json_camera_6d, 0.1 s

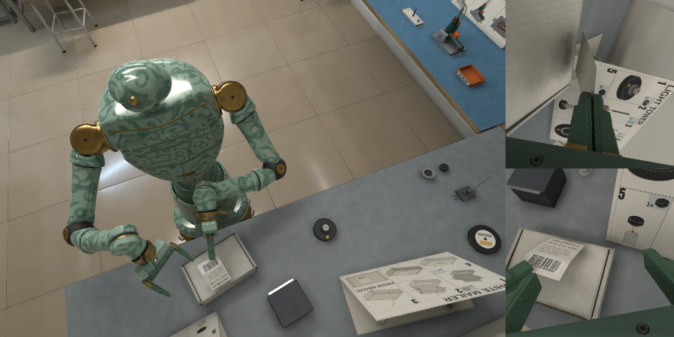R -230 329 944, 59 64 50, -52 77 -37, 109. L -138 294 1033, 10 99 1, 21 -1 -98, 0. Base. Camera 1206, -6 -46 -89
{"right": {"position": [-0.230, 0.329, 0.944], "rotation": [0.617, 0.045, -0.786, -0.523, 0.770, -0.366], "gripper": 0.109}, "left": {"position": [-0.138, 0.294, 1.033], "rotation": [0.973, -0.101, 0.208, 0.208, -0.014, -0.978], "gripper": 0.000}, "base": [0.000, 0.000, 0.000]}

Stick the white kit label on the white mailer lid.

{"right": {"position": [-0.230, 0.329, 0.944], "rotation": [0.616, 0.045, -0.786, -0.523, 0.770, -0.366], "gripper": 0.109}, "left": {"position": [-0.142, 0.294, 1.034], "rotation": [0.973, -0.101, 0.208, 0.208, -0.014, -0.978], "gripper": 0.000}, "base": [0.000, 0.000, 0.000]}
